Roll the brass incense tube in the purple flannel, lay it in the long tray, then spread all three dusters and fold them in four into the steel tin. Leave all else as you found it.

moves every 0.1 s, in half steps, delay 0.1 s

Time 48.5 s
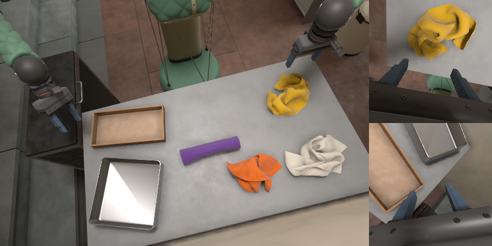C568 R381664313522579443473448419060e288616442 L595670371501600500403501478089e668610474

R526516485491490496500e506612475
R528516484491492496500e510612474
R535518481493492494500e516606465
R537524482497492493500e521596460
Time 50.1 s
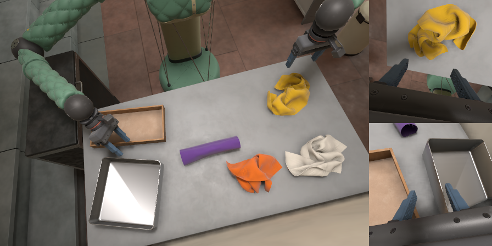C568 R427684296547576455487456411060e309663407 L596670371501600500403501478089e668610474

R588514493510488500500e560514427
R589514496514488501500e562508426
R588512499514490501500e564500426
R584510501514490503500e565498431
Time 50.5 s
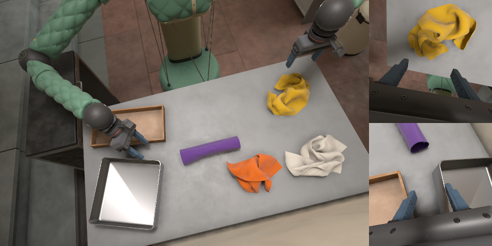C568 R445688294550580466494464407060e320665393 L596670371501600500403501478089e668610475

R584508503513490505500e569496430
R579506504513492507500e566488433
R576504507513492507500e566482435
R574502507513490507500e567476437
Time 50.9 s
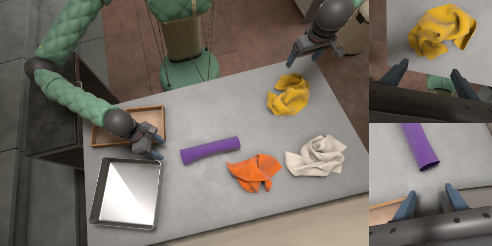C568 R463691294549584477501473404060e332663380 L596670371501600500403501478089e668610475

R570502508512490509500e569474440
R566498509512492511500e566468443
R563496510509492512500e568468446
R556494508508494512500e564466451
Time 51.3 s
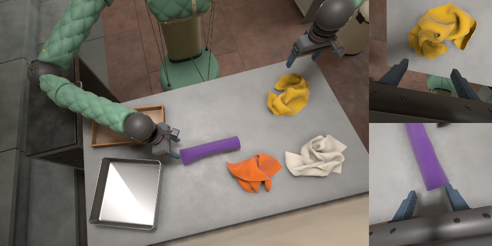C568 R478691296544589488509483402060e344657368 L596670371501600500403501478089e669610475

R554492508508494512500e566466453
R550492507508494512500e565466457
R543490508505494513500e562462461
R539490507505494513500e557460466
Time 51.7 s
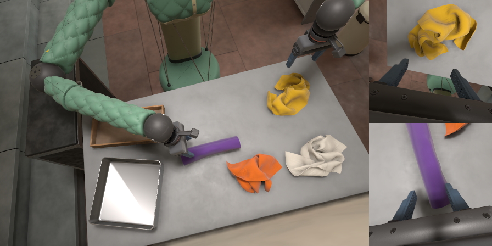C568 R489691297536593495515489402060e356649359 L596670371501600500403501478089e669610475

R533488508505496513500e561460467
R534488506503496513500e558460470
R530488505503496513500e555460474
R526488504503496513500e555460475
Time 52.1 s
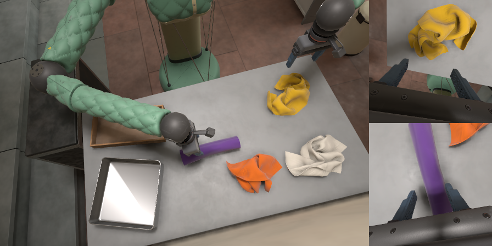C568 R497689298526596499519494402060e366639353 L596670372501600500403501478089e669610475

R522484503501498513500e552466479
R518484502499498512500e551468481
R516484502499498512500e549464482
R514486501500500510500e546464486
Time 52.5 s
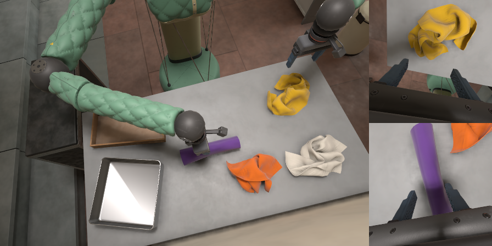C568 R502686298517599501522497402060e375630349 L596670371501600500403501478089e669609475

R512488503502500511500e544472487
R510482500500500510500e541470489
R508486500500500510500e539476490
R508484500500500508500e539478490
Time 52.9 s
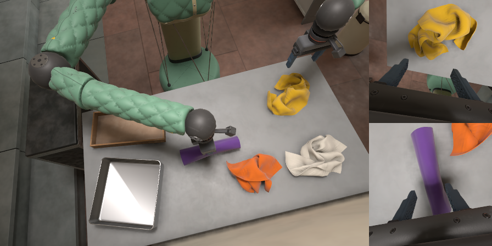C568 R505684298510600501522499402060e382622347 L596670371501600500403501478089e668610475

R506488499500500508500e537484492
R504490501498500508500e530484494
R502488500499500506500e530482494
R502486500499500504500
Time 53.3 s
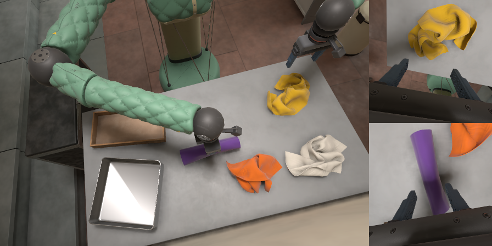C568 R506682297504600500522500402060e387616346 L596670371501600500403501478089e668610475

R502490500499500504500
R502492500499500504500
R500494500e524494495
R498494500500500502500
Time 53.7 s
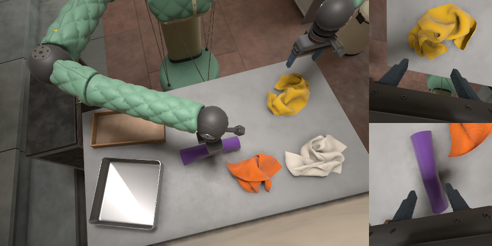C568 R507681297501600500522500402060e390613346 L596670371501600500403501478089e668610475

hold
hold
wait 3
R496496501
hold
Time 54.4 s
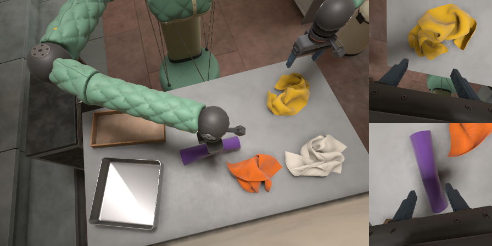C568 R507680297500600500522500402060e390611346 L596670371501600500403501478089e668610475

hold
R498498502
hold
R498500502500500500505
R500510502
R502524502500500500513
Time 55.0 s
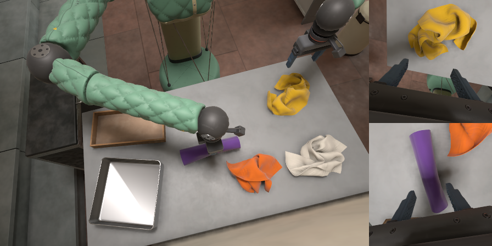C568 R507681297500600500522500402065e390612346 L596670372501600500403501478089e668610475

R503540503
R504552501
R502556502e522534493
R500558502e520532494
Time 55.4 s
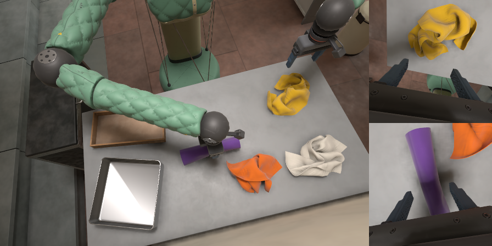C568 R508690297500600500522500402076e391616345 L596670371501600500403501478089e668610475

R500556502
R499556504
R499542504
R498524502
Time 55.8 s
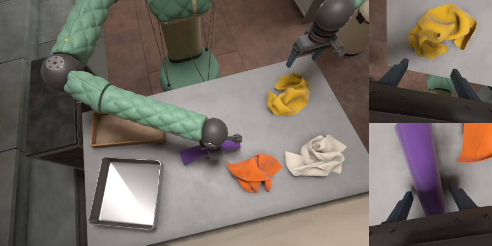C568 R508703297500600500522500402076e393622344 L596670371501600500403501478089e668610475

R498508502
R498500502
hold
R498498502500500500484
hold
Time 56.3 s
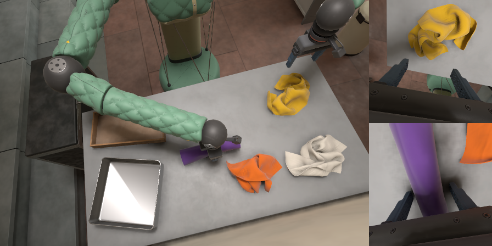C568 R508705297500600500522500402076e393624344 L596670372501600500403501478089e669610475

hold
hold
R498496502500500500485
hold
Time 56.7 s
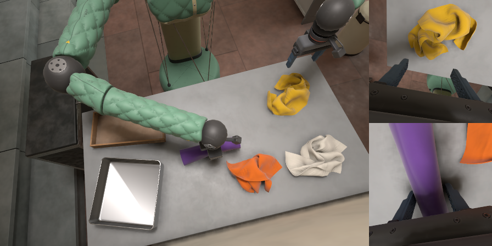C568 R508705297500600500522500402060e393624344 L596670371501600500403501478089e668610475

R500496502500500500497
hold
R498496502500500500490
R498496502498500500490
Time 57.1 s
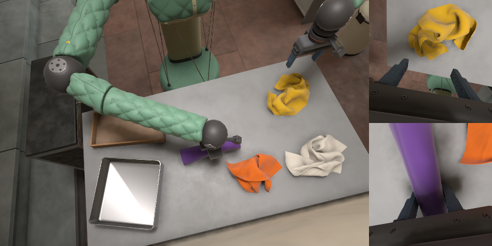C568 R508705297500600500522500402047e393624344 L596670371501600500403501478089e668610475

R498496502498500500490
hold
hold
R498476502
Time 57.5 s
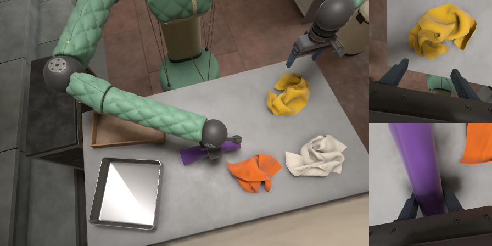C568 R508705297500600500522500402047e393624344 L596670372501600500403501478089e668610475

R497456503e511484498
R492438508e502474500
R482432514500502500500e489474504
R457436517e470478507
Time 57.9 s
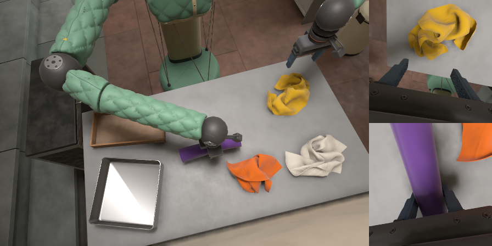C568 R508698298500600500522500402047e392620345 L596670371501600500402501478089e668610475

R434448522502504500500e445486514
R421464523502506498500e436488518
R421478523
R424486520500504500500
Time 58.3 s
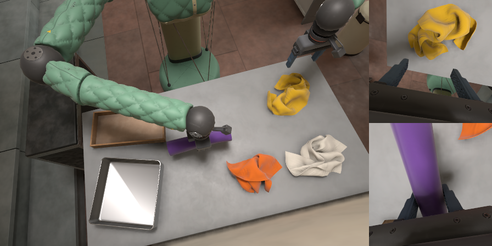C568 R496688302500600500519500402047e379615348 L596670372501600500402501478089e668610475

R424492520500504502500
R424496520500504500500
R422496519500504500500e441502526
R418494518500504500500e438500529
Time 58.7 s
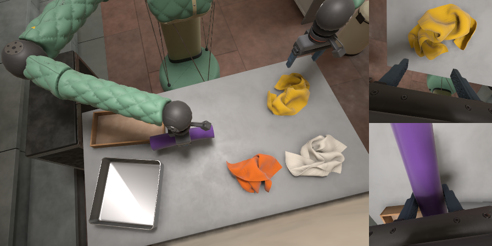C568 R480687306500600500516500401047e364615354 L596670372501600500403501478089e669610475

R418492518500504500500e442502530
R420496519502504500500e442508532
R418496518502504500500e445508533
R418494518500504500500e440506538
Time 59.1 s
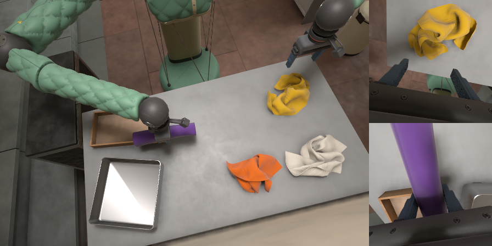C568 R463686309500600500513500401047e349614362 L596670372501600500403501478089e669610475

R418494518500504500500e444506539
R418496518500506500500
R418498518
R417496520500504502500
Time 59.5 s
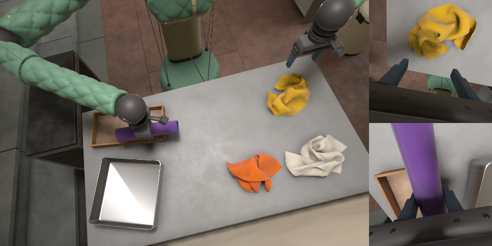C568 R447686313500600500510500400047e335615371 L596670372501600500403501478089e669611475

R413498521e446506547
R413502523500504500500e445508551
R415508522e450512550
R443516518
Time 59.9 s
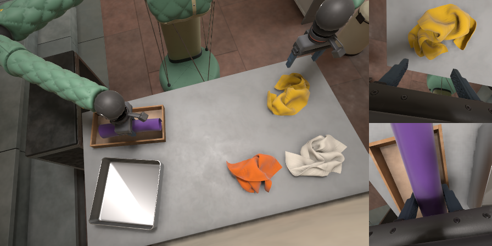C568 R428687317500600500507500400047e321617383 L596670371501600500402501478089e668610475

R469522509502502500500
R491526502
R500526500
R502516502
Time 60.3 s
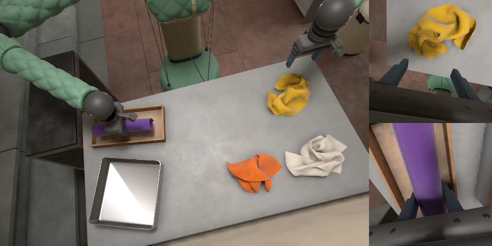C568 R420692319500600501506501400047e316619389 L596670372501600500403501478089e668610475

hold
R499496504498500500500
hold
hold
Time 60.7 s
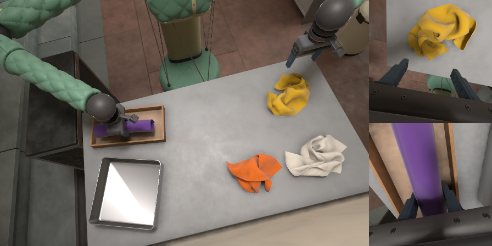C568 R420694319500600500506500400047e316620389 L596670371501600500402501478089e668610475

hold
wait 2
R502494502
hold
R502496500
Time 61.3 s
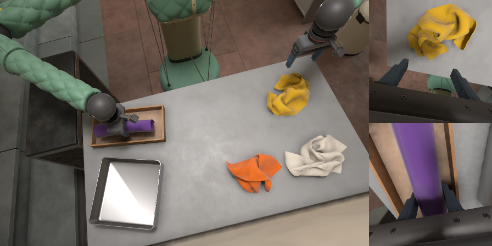C568 R421694319500600500506500400047e316620389 L596670371501600500403501478089e668610475

hold
hold
hold
hold
R500506502
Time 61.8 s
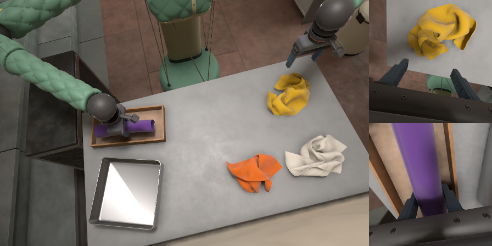C568 R421694319500600500506500400047e316620388 L596670371501600500403501478089e668610475

R500518502
R498520508
R499514514
R498510518
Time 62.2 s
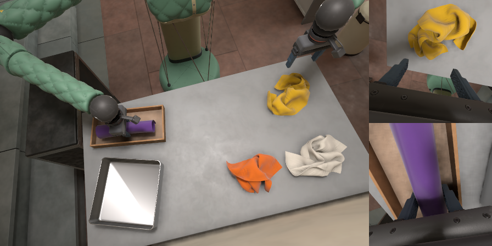C568 R421698320500600500506500400047e316621388 L596670371501600500403501478089e668610475

R499508520
R499508522496500501500
R498508520492500500500
R498508518492500500500e495498505
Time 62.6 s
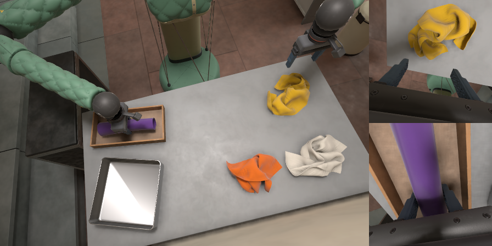C568 R421701324500600498506498400047e315623390 L596670371501600500403501478089e669610475

R498506516492500498500
R499504512494500499500
R500502510
hold
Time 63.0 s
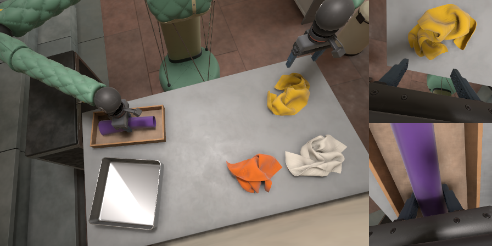C568 R420703326501600493506493400047e313623392 L596670372501600500403501478089e668610475

R500498502
hold
hold
hold
R500498502500500500510
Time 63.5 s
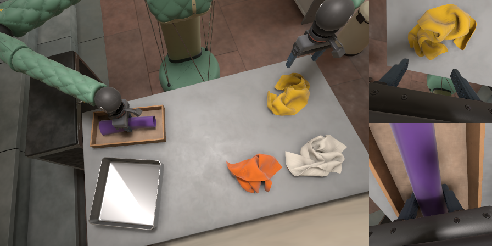C568 R420703327501600493506493400047e313623392 L596670371501600500403501478089e668610475

R500500502500500500503
R500498502500500500505
R500498502
hold
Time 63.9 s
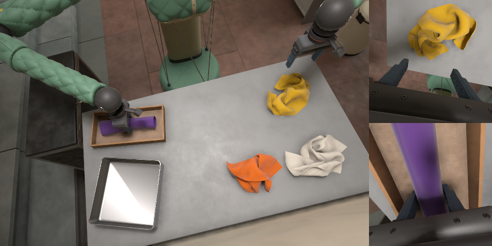C568 R420703327501600493506493400055e313623392 L596670371501600500403501478089e668610475

hold
R500498502500500500510
hold
R500494502
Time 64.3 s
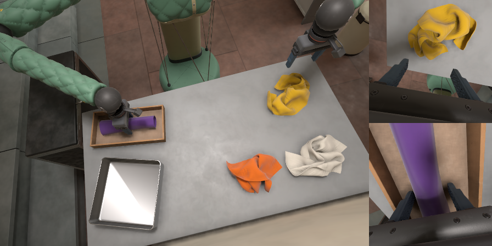C568 R420703327501600493506493400069e313623392 L596670371501600500403501478089e668610475

R499478504502500500500
R499460504506500501500
R499440504508502500500
R503428503510504500503
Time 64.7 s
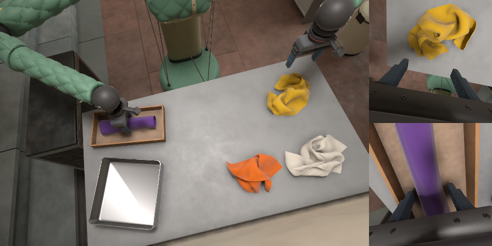C568 R420698327500600496506496400069e313622392 L596670371501600500403501478089e668610475

R514428503506508501500e521474478
R531432501502512500500
R548436498500516500500
R558444497500516500500
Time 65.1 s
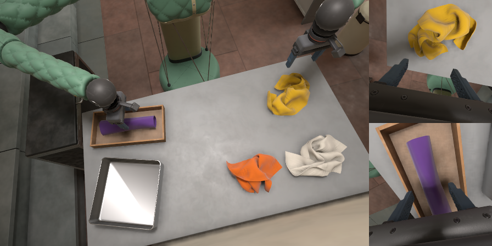C568 R425684327500600500499500400072e315617390 L596670371501600500403501478089e668610475

R552460497502512500500
R535474500500508500500
R518486500
hold
